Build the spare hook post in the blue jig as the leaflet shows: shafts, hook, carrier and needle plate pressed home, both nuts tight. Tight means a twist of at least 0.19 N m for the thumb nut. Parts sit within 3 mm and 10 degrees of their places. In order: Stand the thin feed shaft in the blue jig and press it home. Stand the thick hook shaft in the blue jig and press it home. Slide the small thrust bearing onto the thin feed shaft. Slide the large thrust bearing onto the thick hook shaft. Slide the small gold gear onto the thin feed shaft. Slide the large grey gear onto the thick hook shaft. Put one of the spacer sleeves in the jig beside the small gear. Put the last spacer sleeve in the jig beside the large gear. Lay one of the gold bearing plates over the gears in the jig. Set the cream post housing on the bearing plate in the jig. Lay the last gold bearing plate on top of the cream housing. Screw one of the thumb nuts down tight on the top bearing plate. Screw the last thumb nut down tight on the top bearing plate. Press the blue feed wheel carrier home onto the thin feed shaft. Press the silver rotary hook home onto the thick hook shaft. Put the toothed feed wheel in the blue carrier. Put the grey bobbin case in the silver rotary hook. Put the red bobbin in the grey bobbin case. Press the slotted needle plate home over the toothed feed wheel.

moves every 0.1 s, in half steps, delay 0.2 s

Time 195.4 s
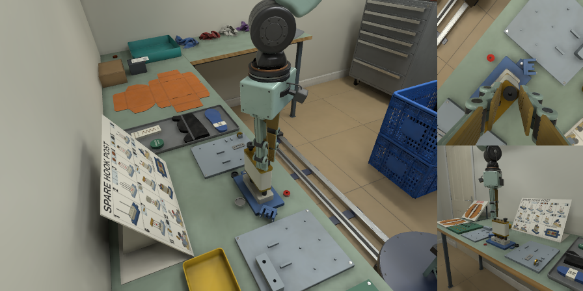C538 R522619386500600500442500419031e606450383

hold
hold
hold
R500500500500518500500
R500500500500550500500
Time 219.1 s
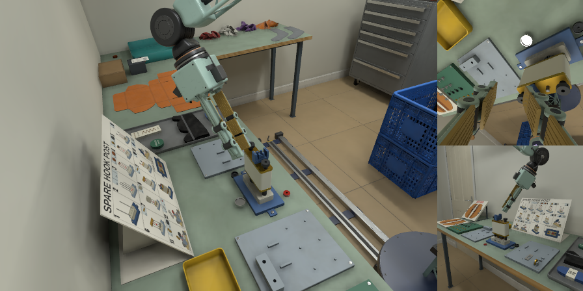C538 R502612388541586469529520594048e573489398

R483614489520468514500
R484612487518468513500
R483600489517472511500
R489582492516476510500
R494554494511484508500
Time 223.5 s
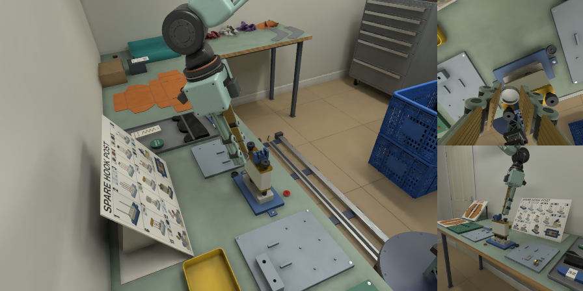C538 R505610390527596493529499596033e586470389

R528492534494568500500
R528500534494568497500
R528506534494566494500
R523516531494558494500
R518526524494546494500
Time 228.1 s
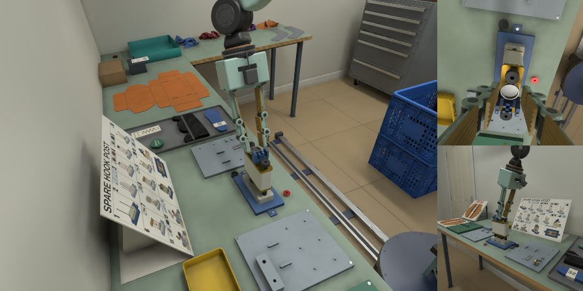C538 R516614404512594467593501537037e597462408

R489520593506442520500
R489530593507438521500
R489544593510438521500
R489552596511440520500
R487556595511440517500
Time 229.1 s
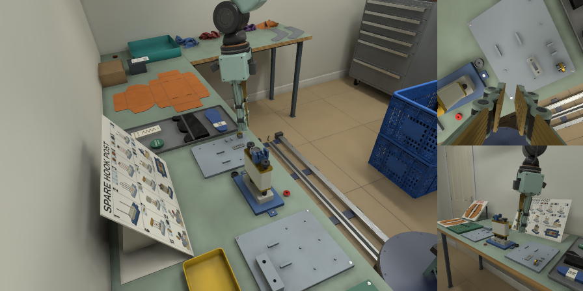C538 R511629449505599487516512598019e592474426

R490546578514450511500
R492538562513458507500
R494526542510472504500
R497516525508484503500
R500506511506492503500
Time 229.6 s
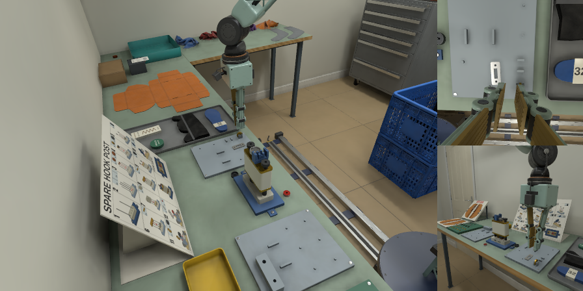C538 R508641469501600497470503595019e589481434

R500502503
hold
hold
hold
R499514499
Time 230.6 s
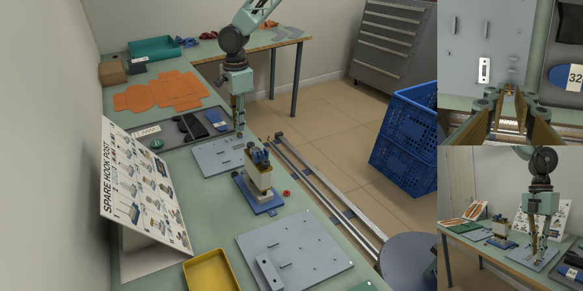C538 R507648471500600500465500594019e587485435

R500508500
hold
hold
R500500500500498500481
hold
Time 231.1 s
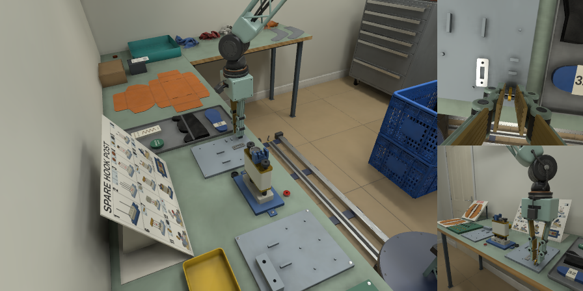C538 R507651471500600500465500594019e586486435

R500500500500500500500
hold
hold
hold
hold
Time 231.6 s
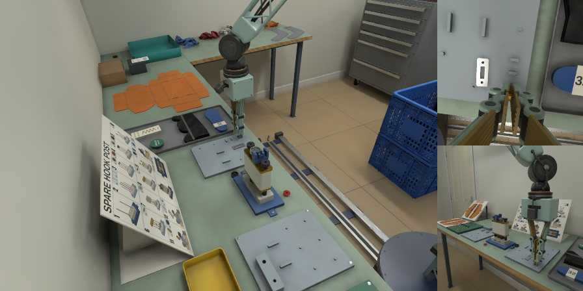C538 R507651471500600500464500593004e586486435

hold
R500488500
R500472500
R500446494
R501430484
R507428456499500501500
R511436429499500504500
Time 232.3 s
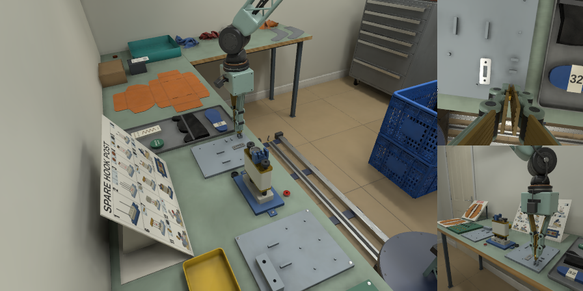C538 R508642469499600500464500593004e590480433

R516444411499500504500
R516442408497500503500
R516446408494500503500
R514444407494500503500
R514444407494500503500
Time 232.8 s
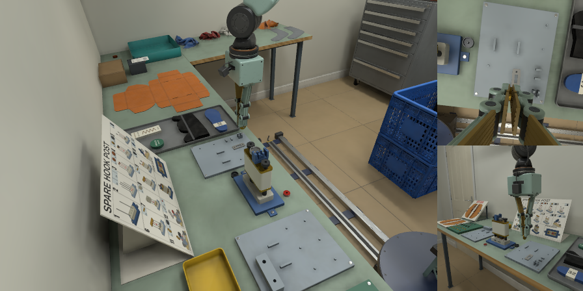C538 R511626447494600500465498593004e599463418

R513444408494498503500
R514446409494498503500
R516444408493500504500
R516448405494500506500
R514456404496500504500
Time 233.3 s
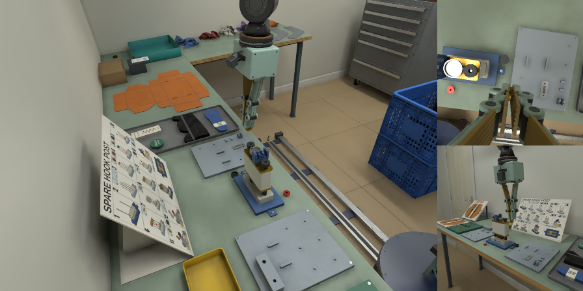C538 R515611423489599498464498593004e610449404

R516466400494500503500
R514478401494500503500
R513496417494498503500
R508512438494498503500
R506522466
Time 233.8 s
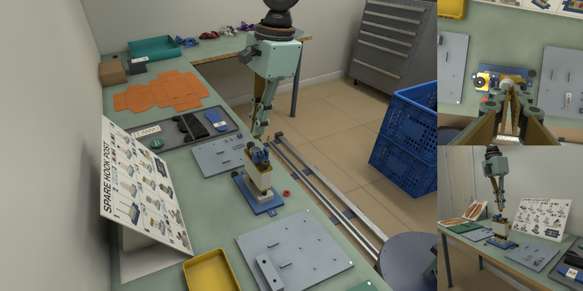C538 R519604398484599496464498593004e619441390

R501522487
R499516499497500500500
hold
hold
hold
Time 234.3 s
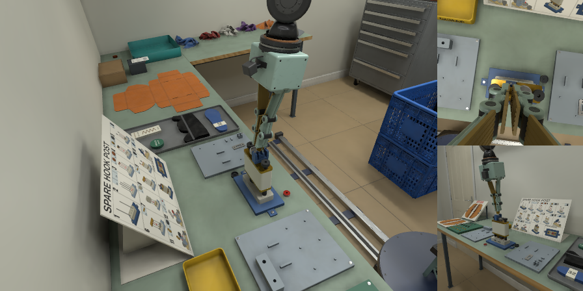C538 R520608394484598494464500593004e617442389

hold
hold
R500506500
R501510499
R499514499
R499512499
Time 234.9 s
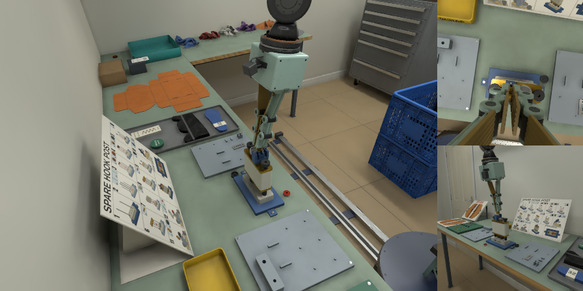C538 R520609394484598494464500593004e617442389

R500516500
R501518501
R500516500
R500512500
hold
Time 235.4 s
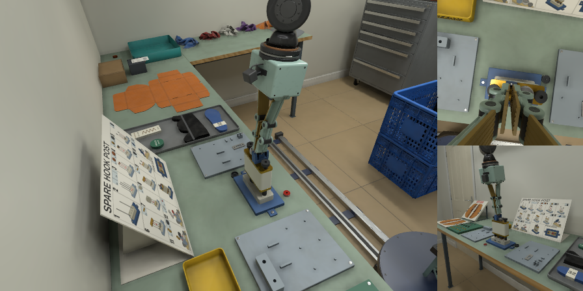C538 R520613394484598494464500593004e614444390

hold
hold
R500502500500500500510
R500502500500498500508
hold
hold
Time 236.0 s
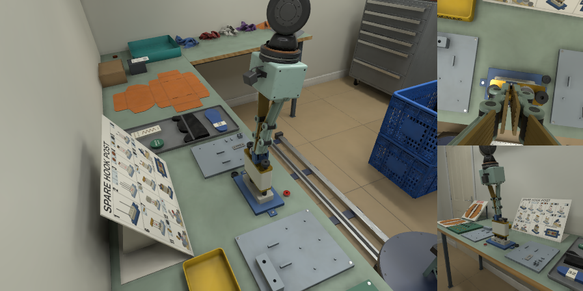C538 R520614394484598493464500593011e614444390

hold
hold
hold
hold
hold
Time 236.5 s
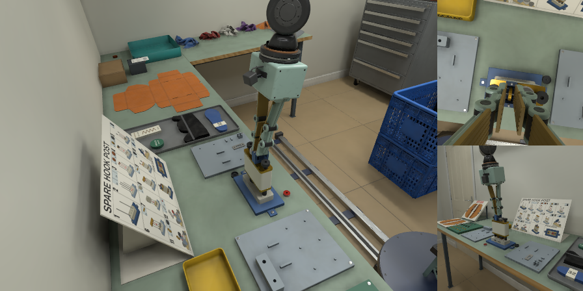C538 R520614394484598493463500593014e614444390

hold
hold
R500488500
R499476501500498500521
R492468511504482499500
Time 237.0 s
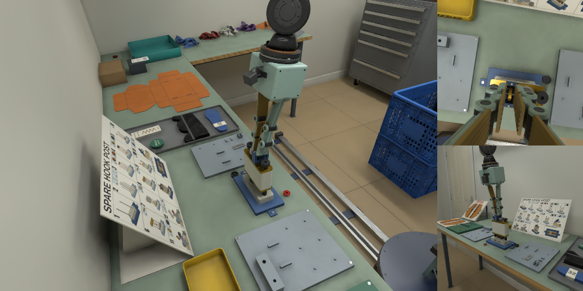C538 R520613394484598493463500593014e614444390

R483472523508462497500
R475484531511446497500
R473496535511438497500
R470506535510436496500
R470510538510434496500
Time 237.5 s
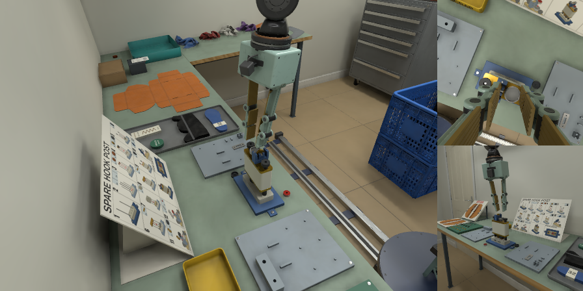C538 R515607399488599495433495574035e613445392

R472514537508434497500
R472516537508436497500
R472518537508436497500
R470518538508434497500
R472524537507436496500
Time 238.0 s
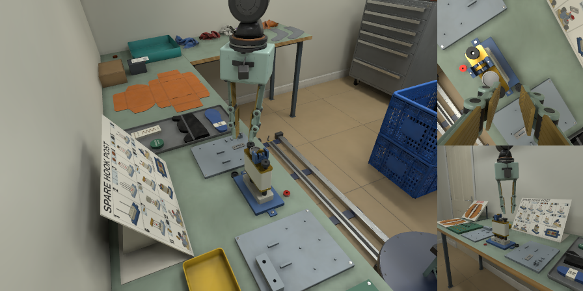C538 R508611409495600497403495522035e604453397

R473538533507442496500
R480570523504456499500
R489596514503472500500
R492608511503482500500
R493604510503484500500
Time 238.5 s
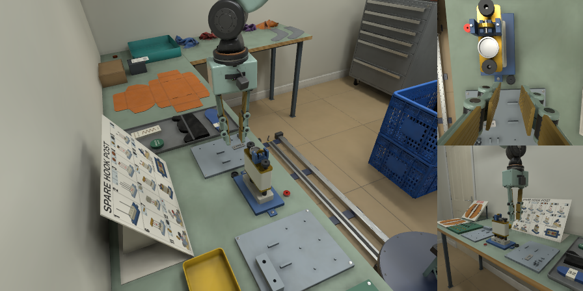C538 R502625417500600499403499476035e592466401

R494590508501486501500
R497572506501490501500
R497550503501494501500
R499530501500496503500
R499514501
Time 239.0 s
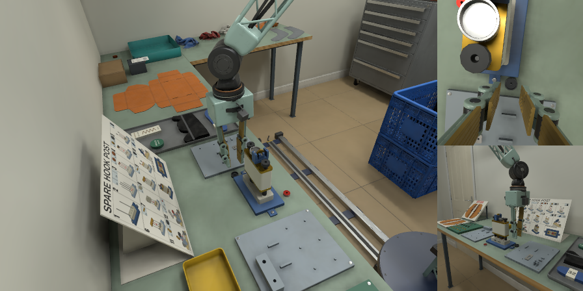C538 R500647418501600500406501465035e581479403

hold
R500500500501500501500
hold
hold
R499514499
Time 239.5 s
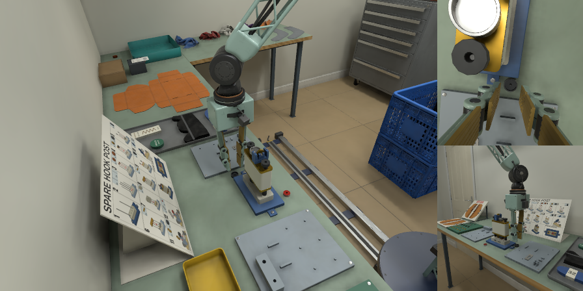C538 R500648419500600500407500464035e581479403

R500528497
R500538497
R501536499
R500528500
R500520500
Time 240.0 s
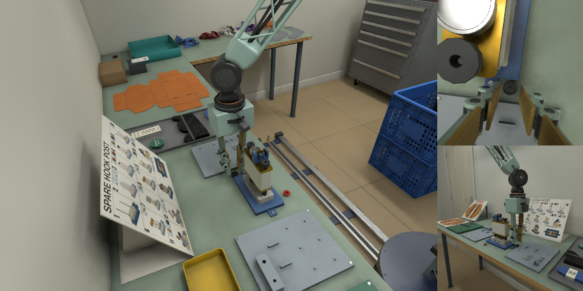C538 R500655418500600500407500464035e578483403

R500508500
hold
hold
R500500500500500500486
hold
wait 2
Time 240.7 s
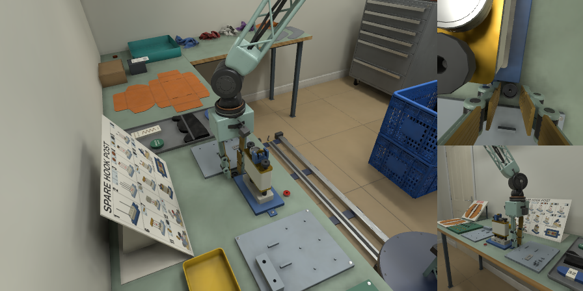C538 R500658418500600500407500464031e577485404

hold
hold
R500500500500500500493
R500500500500500500504
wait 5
R500488500
R500472500
R503444497
R506424494
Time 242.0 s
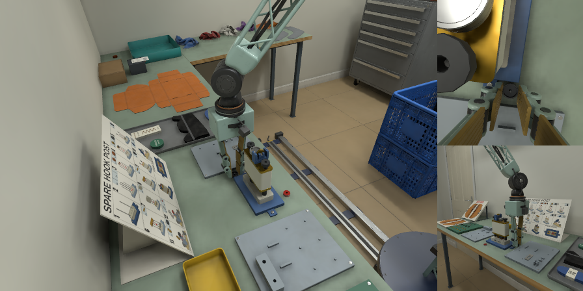C538 R500655418500600500407500464027e578483403

R508406492
R510398490
R511394489
R511394489
R514398483
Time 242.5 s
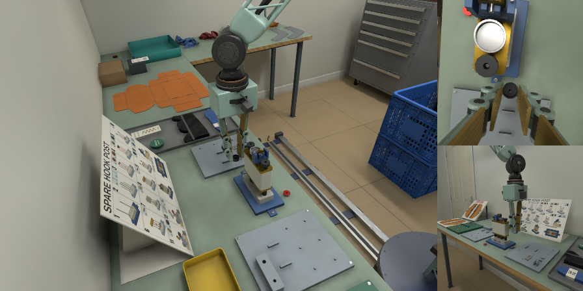C538 R503631416499600500407499464027e590467400

R521406476
R541428456
R557458441
R554490443
R541508456
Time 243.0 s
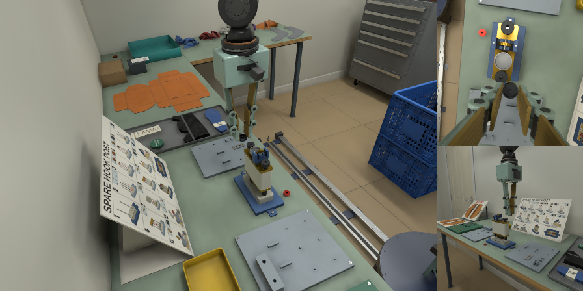C538 R511610407498600500407499464027e604453394

R521520479
R507522493
R499514499
hold
hold
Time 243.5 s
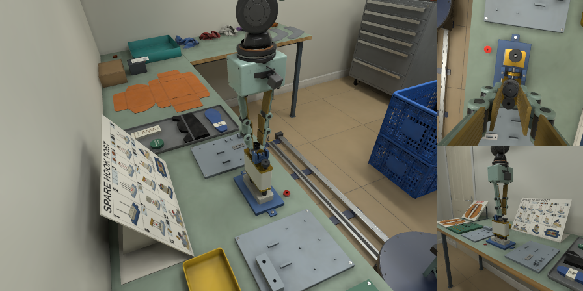C538 R517613401500600500407500464027e605451391

hold
R500506500
R500510500
R500514500
R500512500
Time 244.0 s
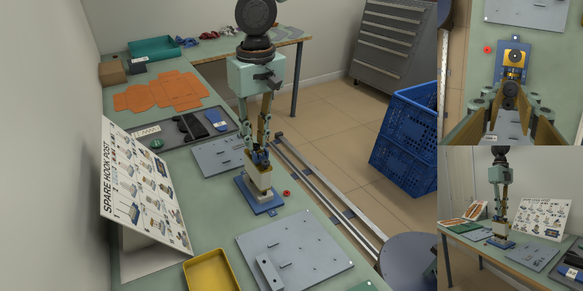C538 R517614401500600500407500464027e605452391

R500510500
R500508500
hold
hold
hold
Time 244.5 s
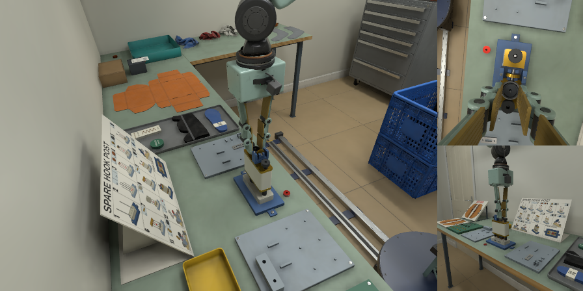C538 R517617401500600500407500464027e604453391

R500500500500500500510
R500500500500500500507
hold
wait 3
R500488500
R501474499500502500500
